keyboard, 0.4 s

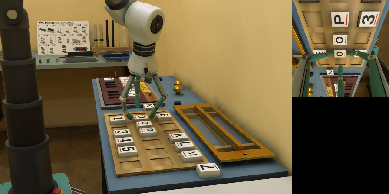R -19 327 921, -6 95 31, -94 -16 30, 57, tips 0 -35 200, 30 17 200, -30 17 200. Base. Camera 360, 0 29 96, 100 0 0

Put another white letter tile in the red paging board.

> f3 x1 thumb 0 2 0 index -2 -1 0 middle 2 0 0
